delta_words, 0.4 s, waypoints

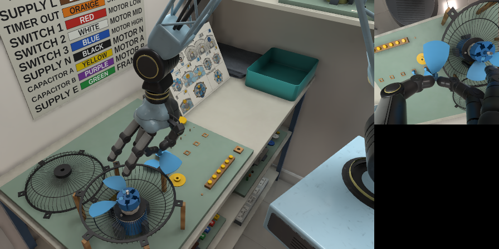R -71 576 601, -3 100 -2, -81 -3 -58, 3, tips 0 -16 158, 30 114 165, 0 11 160, -30 125 156. Base. Camera 763, 1 63 78, 100 -2 0

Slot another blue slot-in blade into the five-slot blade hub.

R left 22 up 17 near 42 ccw 41 close 3t500505497i500500500m500493496r500500500 B500500500
